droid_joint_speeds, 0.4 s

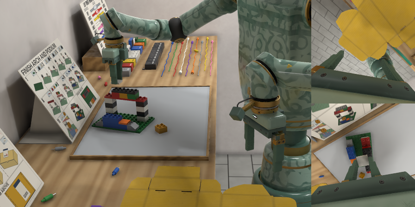R joints 38 47 -22 96 110 -141 117, 464 -391 172, 1 -1 -100, -66 -75 0, 31. L joints 44 75 -54 133 105 -106 88, 318 320 168, 0 0 -100, -1 -100 0, 110. Torso joints 386. Base. Camera 905 1207 736, -32 -87 -37, -93 36 -6

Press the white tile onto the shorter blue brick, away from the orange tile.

[0.12, -0.54, -0.03, -0.56, -0.75, 0.28, -0.32, 1.00, -0.01, 0.00, 0.00, 0.00, -0.01, 0.00, 0.00, 0.00, 0.002, 0.000, 0.000, 0.000]
